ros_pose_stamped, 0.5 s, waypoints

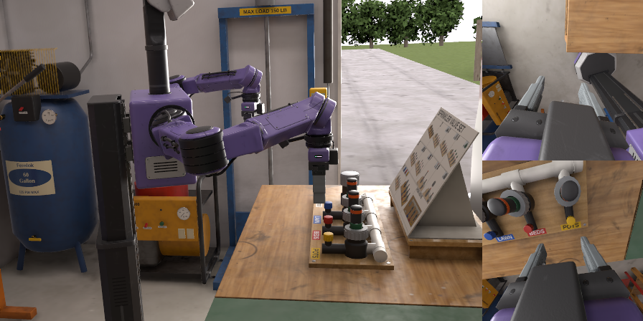R 412 -385 155, 1 0 -100, -34 -94 0, 70. L 390 310 186, 0 0 -100, -49 -87 0, 69. Base. Camera -6 -1608 553, 17 96 -23, 98 -19 -4
right_pose: {position: {x: 0.4124, y: -0.3852, z: 0.1551}, orientation: {x: -0.985, y: 0.172, z: -0.005, w: 0.001}}
right_gripper: {position: 0.0695}
left_pose: {position: {x: 0.3896, y: 0.3097, z: 0.1862}, orientation: {x: 0.968, y: -0.253, z: 0.001, w: 0.002}}
left_gripper: {position: 0.0689}
base: {forward: 0.0000, left: 0.0000, turn_left: 0.000}

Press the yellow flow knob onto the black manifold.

right_pose: {position: {x: 0.3930, y: -0.3192, z: 0.2219}, orientation: {x: -0.985, y: 0.172, z: -0.001, w: 0.001}}
left_pose: {position: {x: 0.3897, y: 0.3099, z: 0.1861}, orientation: {x: 0.968, y: -0.253, z: 0.001, w: 0.002}}
